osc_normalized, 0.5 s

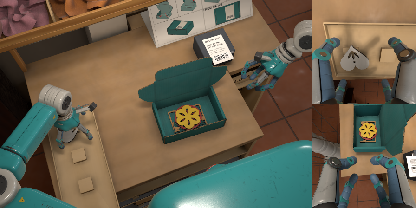R 389 -218 193, 1 57 -82, 67 -62 -42, 40, tips 0 -27 124, 26 0 123, 0 27 123, -26 0 123. L 478 358 78, 1 0 -100, -71 -70 -1, 118, tips 0 66 123, 65 0 123, 0 -66 123, -66 0 123. Base. Camera -56 225 1168, 43 -13 -89, -33 -94 -2

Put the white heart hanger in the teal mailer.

[0.000, 0.000, 0.000, 0.000, 0.000, 0.000, 0.35, 0.000, 0.000, 0.000, 0.000, 0.000, 0.000, 0.000, 0.000, 0.000, 0.000, 0.000, 0.000, 0.051, 0.125, -0.004, -0.003, 0.003, 0.013, -0.87, 0.000, 0.000, 0.000, 0.000, 0.000, 0.000, 0.000, 0.000, 0.000, 0.000, 0.000, 0.000, 0.000, 0.000, 0.000]
